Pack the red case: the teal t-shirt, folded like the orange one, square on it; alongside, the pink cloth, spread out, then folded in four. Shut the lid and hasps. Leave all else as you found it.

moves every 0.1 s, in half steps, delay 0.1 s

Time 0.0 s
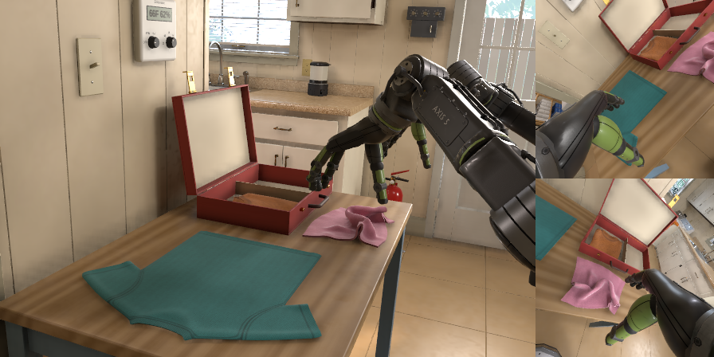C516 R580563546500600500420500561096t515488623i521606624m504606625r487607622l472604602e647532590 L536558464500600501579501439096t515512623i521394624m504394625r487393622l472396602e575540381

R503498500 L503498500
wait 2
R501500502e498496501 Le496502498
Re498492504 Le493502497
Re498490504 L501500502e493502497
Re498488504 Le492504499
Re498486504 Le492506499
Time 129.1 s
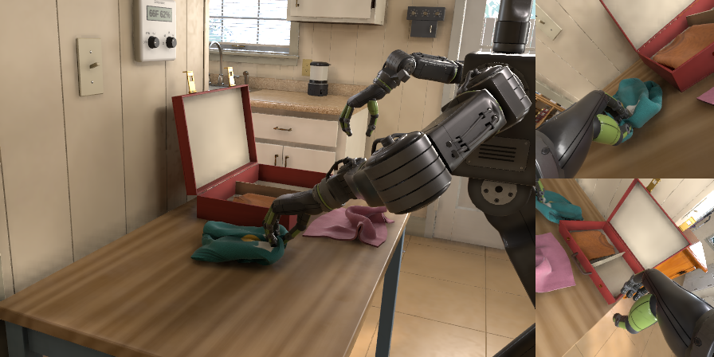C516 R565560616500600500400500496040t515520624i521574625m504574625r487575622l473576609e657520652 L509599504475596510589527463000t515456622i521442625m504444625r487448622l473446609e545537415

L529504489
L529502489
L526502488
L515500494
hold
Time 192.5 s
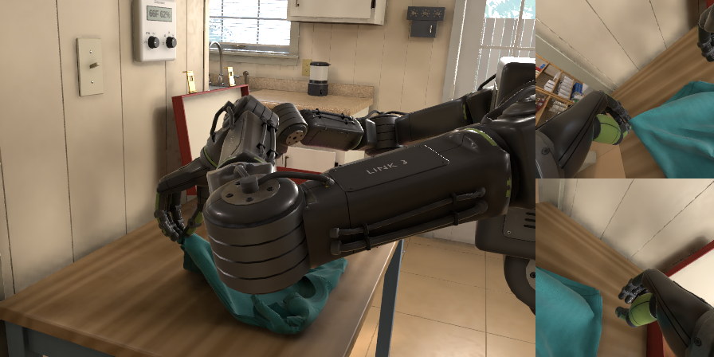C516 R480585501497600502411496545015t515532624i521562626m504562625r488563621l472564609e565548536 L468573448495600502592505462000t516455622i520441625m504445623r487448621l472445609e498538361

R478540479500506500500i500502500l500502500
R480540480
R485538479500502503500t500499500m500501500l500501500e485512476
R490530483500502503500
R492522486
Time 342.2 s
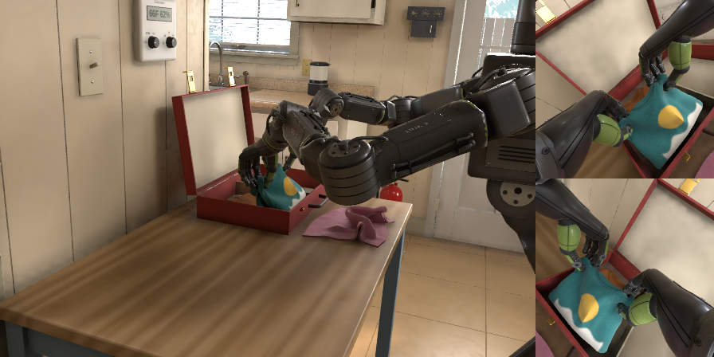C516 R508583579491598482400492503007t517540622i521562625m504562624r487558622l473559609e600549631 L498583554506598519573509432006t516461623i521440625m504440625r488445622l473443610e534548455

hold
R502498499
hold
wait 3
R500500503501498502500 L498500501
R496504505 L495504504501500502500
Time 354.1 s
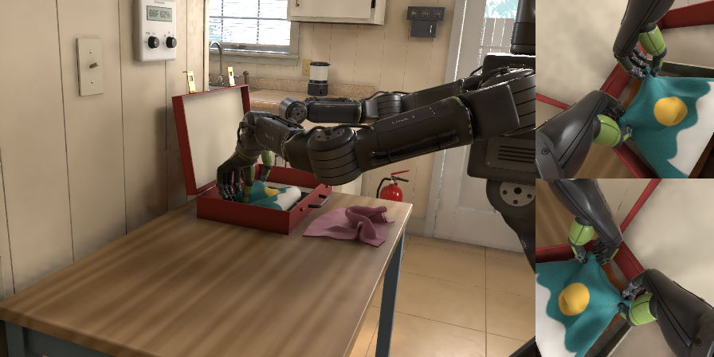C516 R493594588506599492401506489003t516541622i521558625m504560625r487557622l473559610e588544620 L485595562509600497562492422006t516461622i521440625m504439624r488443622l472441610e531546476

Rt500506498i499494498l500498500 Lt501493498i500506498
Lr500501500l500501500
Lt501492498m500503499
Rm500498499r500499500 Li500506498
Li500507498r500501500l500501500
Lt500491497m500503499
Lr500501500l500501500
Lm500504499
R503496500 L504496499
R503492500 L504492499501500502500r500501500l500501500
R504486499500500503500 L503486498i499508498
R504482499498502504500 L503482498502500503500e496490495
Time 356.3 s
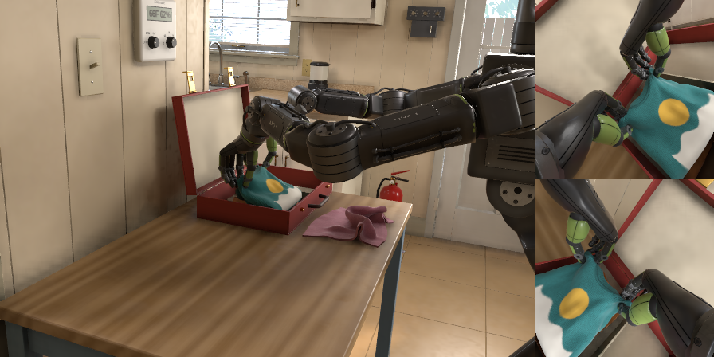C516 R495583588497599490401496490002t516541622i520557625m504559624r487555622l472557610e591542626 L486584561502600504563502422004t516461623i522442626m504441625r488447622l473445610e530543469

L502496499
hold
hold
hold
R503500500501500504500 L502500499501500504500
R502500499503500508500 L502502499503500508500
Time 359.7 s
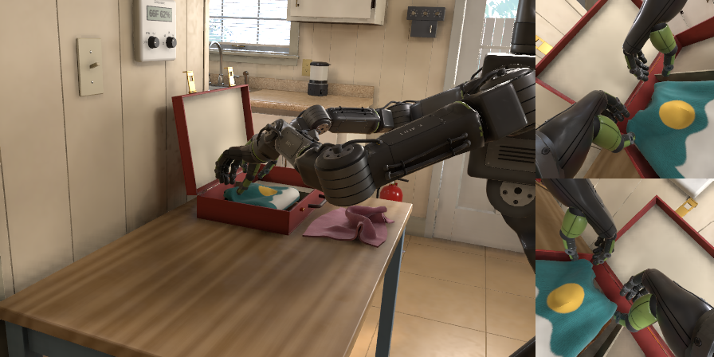C516 R490586591463593504408464487031t515524624i521570625m504570625r487570622l472572610e600552629 L481586562469593518557534425030t515476625i521430626m504430625r488430622l473428610e534551462

R497496502501500502500t500495500i500505500m500505500r500505500l500505500 L497496500500500503500t500506500i500495500m500495500r500495500l500495500
Rt500495500i500505500m500505500r500505500l500505499 L497496500i500496500m500496500r500496500
R498496501t500495500i500505500m500505500r500505500l500505499 L497496500t500506500i500495500m500495500r500495500l500495499
R498496501t500495500i500505500m500505500r500505500l500505500 L498496501i500496500m500496500r500496500
R498494504500500503500t500495500i500505500m500505500r500505500l500505500 L498496501t500506500i500494500m500494500r500494500l500494500
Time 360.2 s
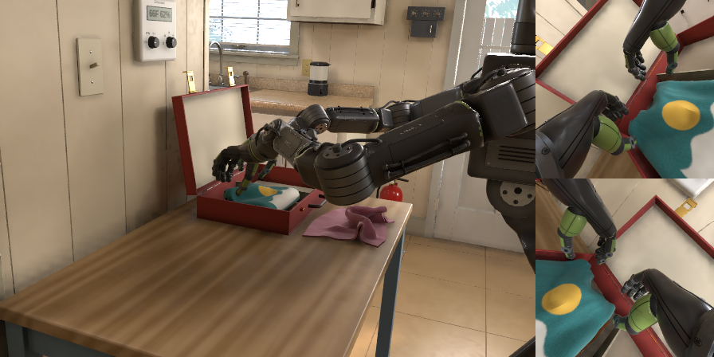C516 R489585591462593504408463487046t515517624i521577625m504578625r487578622l472580609e599552628 L479586562468593518556534425044t515483625i521423626m504423625r488423622l473421609e534550462

Rt500495500i500505500m500504500r500504500l500504500 L498496501501500502500
R500496503t500495500i500505500m500505500r500505500l500504500e496492501 L498496501t500506500i500494500m500494500r500494500l500497500
R498496501 L497496500l500497500
hold
Ll500498500
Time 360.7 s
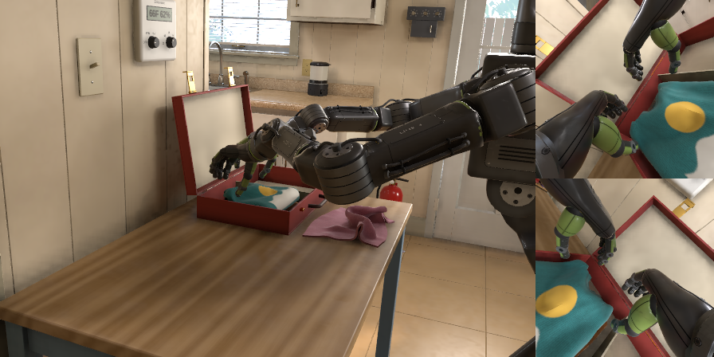C516 R488584592461592504408462487061t515509624i521585625m504585625r487585622l472587609e599550629 L478585563468593519556535425060t514491625i521415626m504415626r488415622l473414609e533550463

hold
hold
R513490501499504498500i500499500m500499500r500499500 L509488496500500497500t501497500i500501500m500501500r500501500l500501500
R523480501496506498500t500502500m501500500r500498500l501498500 L516478491503498493500t501492500i500504500m500502500r500502500l500502500
R529472499495508496500t501507500i500497500m501499500 L521470488504494492500t501496500i500502500
R533470498493510493500t500503500i500497500m500496500r500497500l500497500 L525468487503494490500t501489499i500507500m500505500r500503500l500503500
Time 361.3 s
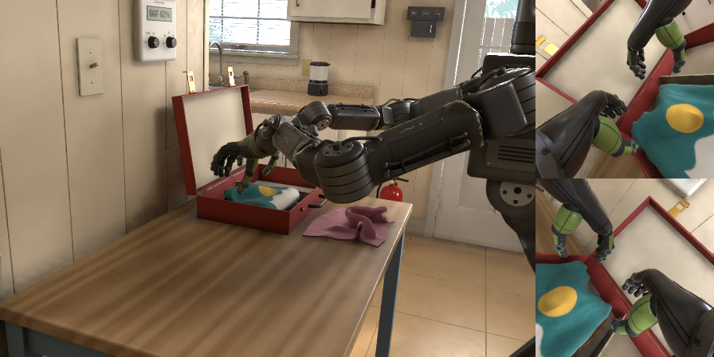C516 R491582592463593503408463490060t515510624i521584625m504585625r487585622l473586609e600550630 L480583562470593520558534426056t515487625i521417626m504416626r488415622l473414609e533549461

R536468499491512494500t500508500i500495500m500497500 L527468483503494490500t500498500i500502500m500501500
R540468498490512493500t500501500i500497500m500496500r500496500l500497500 L529466482503494488500t499501500m500501500r500504500l500503500
R546468499491512491500t500507500i500496500m500499500 L533466481505492486500i500500499m500502500
R548470498491514491500t499500500m500496500r500496500l500497500 L535468480505492486500t499501500i500503500m500505500r500504500l500503500
R551476495489514491500t500505500i500496500m500498500 L539474479504492485500t500494500m500501500
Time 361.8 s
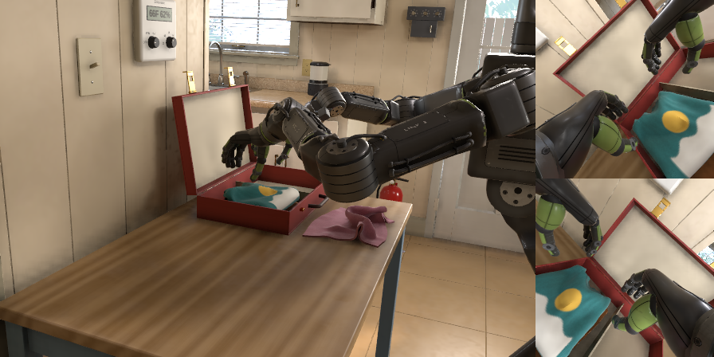C516 R502574592469595499405469504047t515517624i521579625m504581625r487580622l473582609e604549634 L488574557479595522566530432050t515485625i521420625m504419626r488420622l473418609e533547456

R554482493487514489500t501500500m500496500r500497500l500497500 L544480478503492483500t500497500i500504501m500504500r500503500l500504500
R559488492490516490500t501504500i500497500m500499500e515494514 L548488478502490486500t501491498i500505499m500503499
R562494490493516490500t501511498i500494499m500497499r500497500l500496500 L551496475499490488500t500499500i500503500m500505500r500503500l500504500
R567498486495516489500t500502500i500498500m500499500 L558500475496490491500t500494499i500504499m500501499r500503500
R572502483495516489500t500507499i500495500m500496500r500496500l500497500 L563502474496488491500t500500501i500502500m500504500r500504500l500503500e505498486
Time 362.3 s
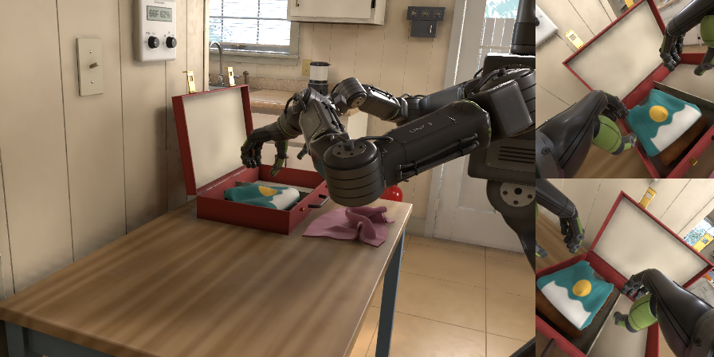C516 R518571590477597494405479521035t516525624i521572625m504577625r487576622l472577609e609548638 L501571550489597522576522438038t515478624i521426625m504425625r488424622l473423609e535547450

R576506482497516490500t499496501i500501501m500499501l500498500 L566506472494488492500t500494499i500503499m500502499
R580510481497516490500t500505500i500497500m500499500r500496500l500497500 L568510471493490490500t500500501i500502500m500504500r500503500l499503500
R576512479497516490500t499497501i500499500m500496500 L566514472493490490500t500495499i500502500m500501500
R572514480497516490500t500504499i500496499m500498499r500497500l500497500 L563514474493490490500t501488497i500506499m500503500r500503500l500503500
R564516483497514490500t500498500i500499500m500496500e503508498 L555516477494490492500t500498499i500500501m500500501
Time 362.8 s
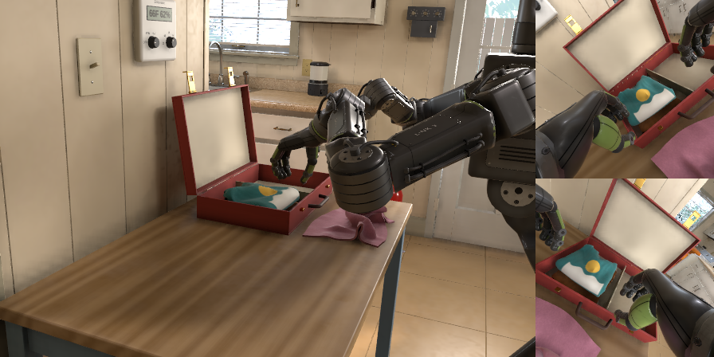C516 R539574585485599494407488536031t515526624i521570625m504573625r487571622l472573609e613551639 L519574542495599516583513446029t515473624i521430625m504429625r488429622l472427609e537548446

R557518486496514488500t500505499i500497500m500499500r500497500l500497500e502508496 L546518482494490492500t500493499i500503500m500502500r500503500l500503500
R545518487497514490500t501512498i500494499m500498500e498510494 L535518487494490492500t499506502i500500501m500503500
R535520490497512492500t500501500i500499500l500498500e500514490 L524520492496492495500t500498500i500503499m500502499r500502500l500502500
R527526493498506494500t500505499i500496499m500497499e508516494 L518528494498496497500t499505501i500501500m500503500
R521532495t499494501i500501500m500496500r500499500l500498500e514514499 L515534494499500498500t500498500i500502500m500500501r500501500l500501500
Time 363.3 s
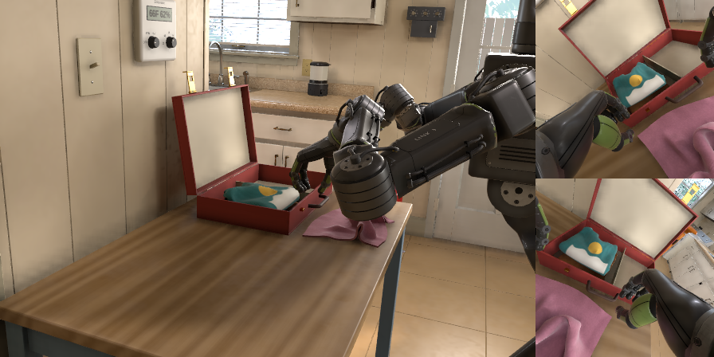C516 R551579581492599492412497547021t516532623i521565625m504570625r487568622l472570609e614554638 L528580538500599512588505453022t515469623i521434625m504432625r488432622l473430609e538551447

R519540496t500499500m500501500l500499500 L513540493t500503501i500500501m500502501l500501500
R516546495t500504499i500498500m500501500l500499500 L512544496t500496500i500501500m500501500r500501500l500501500
R510546497t500499500i500501500m500500501 L509544499t500502501i500499500
R507544500t500504499i500498500m500497500r500499500 L506542498t500501500i500501500m500501500l500501500
R506540498t500496501i500501500m500501500 L503536498t500503500m500501500e508508494
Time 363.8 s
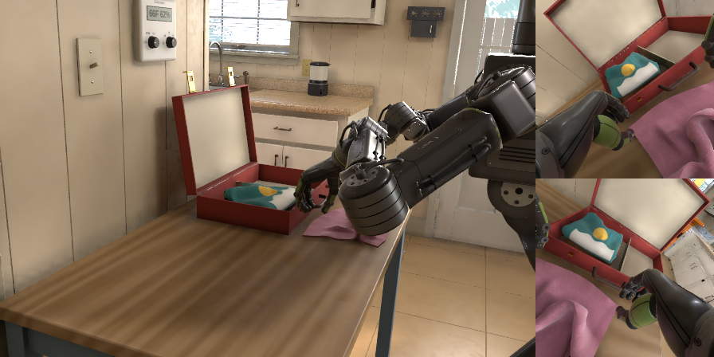C516 R555591581493599492412497547019t515532623i521564625m504569625r487567622l472569609e620559637 L531592537501599511588505453021t515470624i521434625m504434625r488434622l473431609e542557444

R504532499t500504500i500497500m500500499 L502528499
R503518500t500495502i500501501m500498501 L502514499
Rt500501500i500499500m500498500 Li500499500
Rt500495501i500502501m500497501
Rt500497500m500499500 L502498499
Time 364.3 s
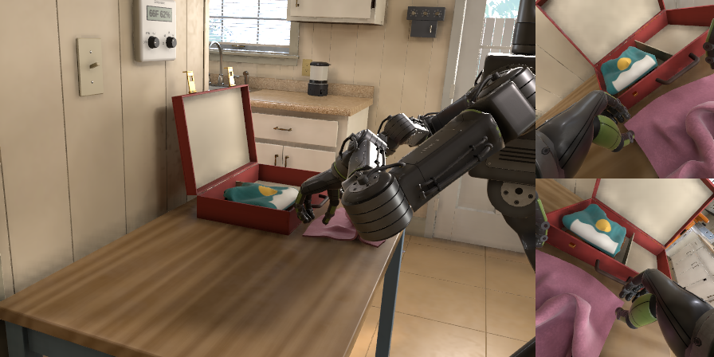C516 R556597581493599492412497547019t515531624i521563625m504567625r487566622l472569609e623562637 L531597537501599512588505453023t515472624i521435625m504434625r488434622l473432609e544558443

R502498499i500502500 L502500499
R502508499 L501510502
R502520496 L501522504
R502524496 L501526504
R502522499 L501524504
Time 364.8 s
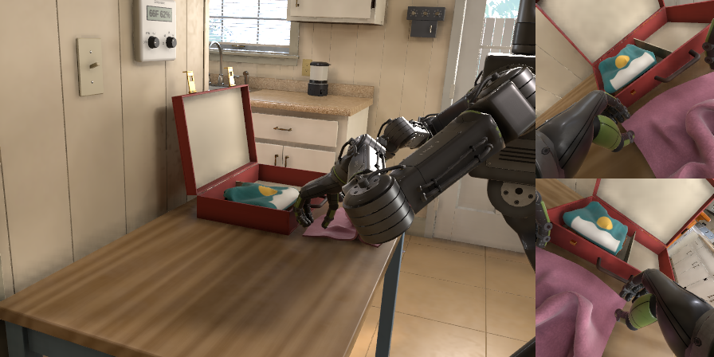C516 R556600580493599492412497547023t515528624i521565625m504566625r487566622l472569609e624563636 L531601538501599511588505453023t515472624i521434625m504434625r488434622l473432609e544560444

R502514499 L502514503
hold
L502498499
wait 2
R503502500 L502502499
R503506500 L502506499498500501500
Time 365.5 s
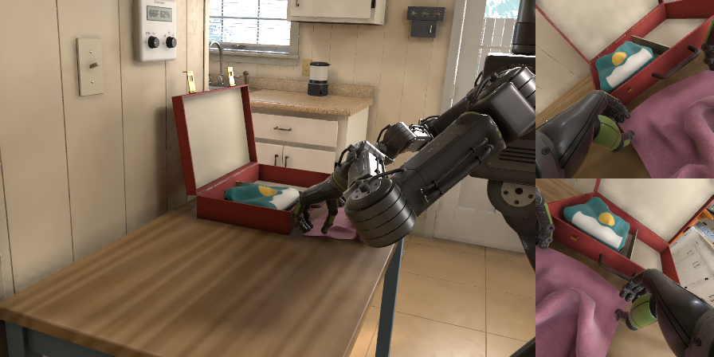C516 R556603580493599492412497547023t515528624i521566625m504566625r487566622l472569609e625564636 L531603538501599512588505453023t515472624i521434625m504434625r488434622l473432609e545561444

R501510502500502500500 L500508500
R500510500 L500508500
R502508499 L502510499
R502496499 L502498499
Lt500498500i500502500r500506500l500506500
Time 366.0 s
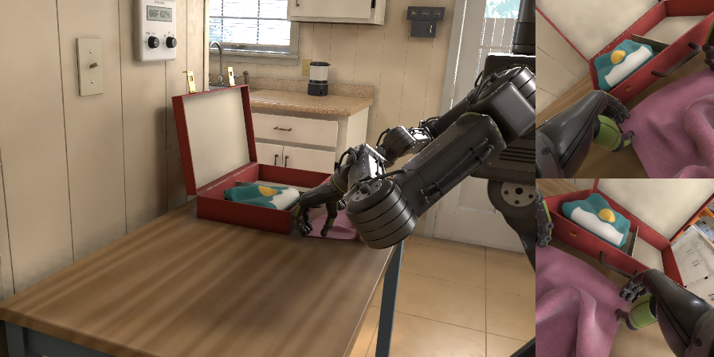C516 R556606580493599492412497548022t515528624i521566625m504566625r487566622l472569609e626565635 L531605538500599511588505453023t515472624i521434625m504435625r488434622l473432609e546562444

Lt500494499i500504499m500502500
Lt501491498i500505499m500503499
Lt501491498i500504499r500502500l500502500
Li500503500r500502500
Lt500498500m500501500l500501500
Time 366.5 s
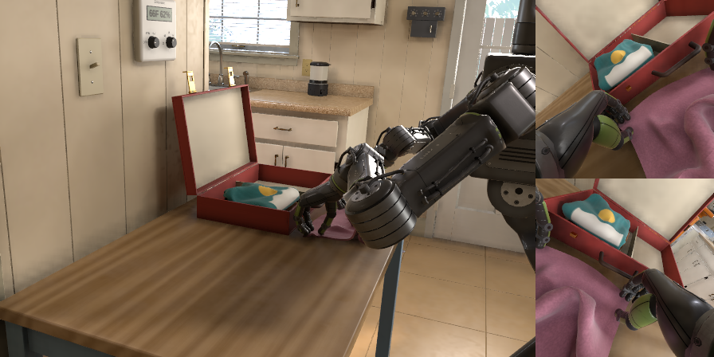C516 R556605580493599492412497548022t515528624i521566625m504566625r487566622l472569609e625565635 L530605538500599511588505453011t516464622i521439624m504437624r488440622l473438609e545562444

Lt499502501r500502500l500502500
Lm500501501
R502500499 Lt499503501r500502500l500502500
R502502499 L502502499i500499500l500502500
R502504499 L503504500m500501500r500502500
R502504499 L503506500t500502501
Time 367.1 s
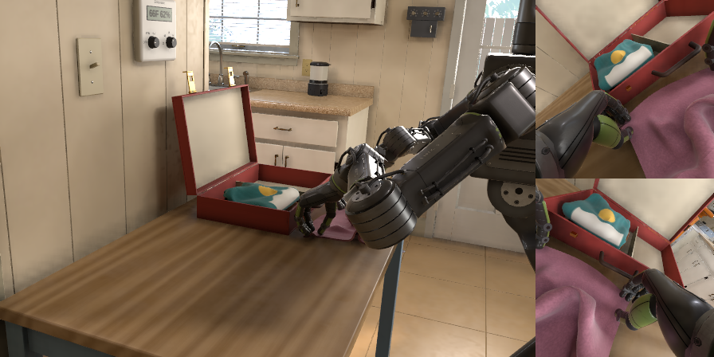C516 R556606580493599492412497548022t515528624i521566625m504566625r487566622l472569609e626565635 L530605538500599511588505453010t516465623i521440625m504439625r488443622l473441609e546562444

R502506499 Lt500503501
hold
R502504499499500498500
hold
Rt500503500i500499500m500499500r500495500l500494500 L503504498t500503501r500499500
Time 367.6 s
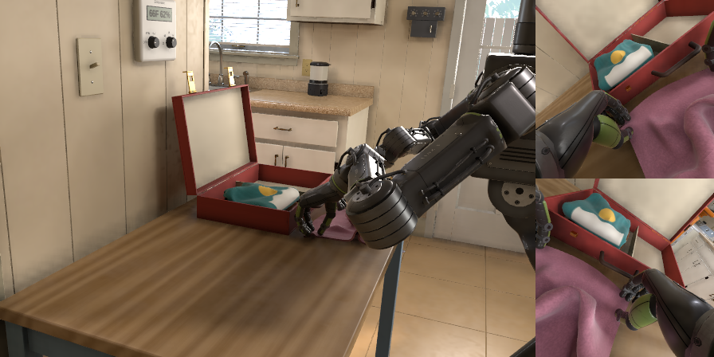C516 R555606580493599492412498548022t515528624i521565625m504565625r487566622l472569609e626565635 L530605539500599511588505453011t515465623i521440625m504439625r488444622l473442609e546562444

R505504496t501511498i500495499m500498500 L506504498i500498501m500499501r500496500l499497500
Rt502518495i500491498m500496499 L508504497i500499501r500494500l500494500
R508502497t502518494i500491497m500495498r500497500l501498500 L509506496l500495500
R508502497i499493498m500495499l501498500 Lt500499500i500502499m500501500r500503500l500503500
R508502497r500497500l500498500 L509506496t501492498i500506498m500503499
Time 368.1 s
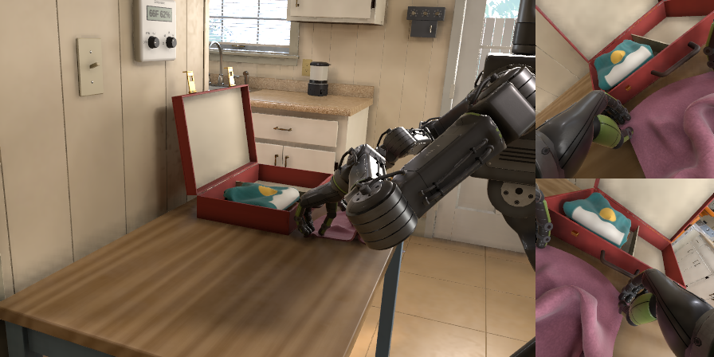C516 R556606580493599492412498548000t517545620i521557623m504561623r487560622l472562609e626566635 L531605538500599511588505453011t515465623i521439626m504439625r488439622l473437609e546562444

R508502497i500496499m500497500l500498500 L509504496t501485495i499509497m500505498
R508504497l500498500 L506504495t502485494i499508497
Rt500503499i500496499m500497500r500498500l500498500 L505504496m500504499r500501500l500501500
R506504498t500504499 L505504496
R506504495m500497500l500499500 L505506496t501489496i500507498
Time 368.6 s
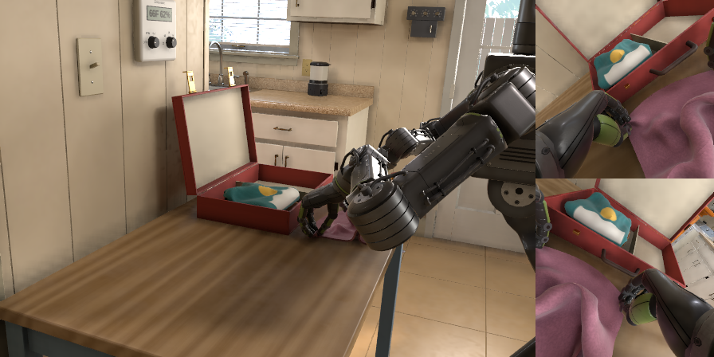C516 R557606579493599492412497548000t516546619i521556623m504558623r487557622l472559609e626566635 L532605538500599511588505453001t516458622i520443624m504441624r488444622l472442609e546562443

Rt500505499i500496499r500499500l500499500
R504504499i500495499l500499500 Lr500501500l500501500
Rt501506498m500496499r500499500l500498500 Lt501488495i500508497m500504499
Ri499494498r500498500 Ll500501500
Rt501507498i499493498
R504504499l500499500
Rm500496499
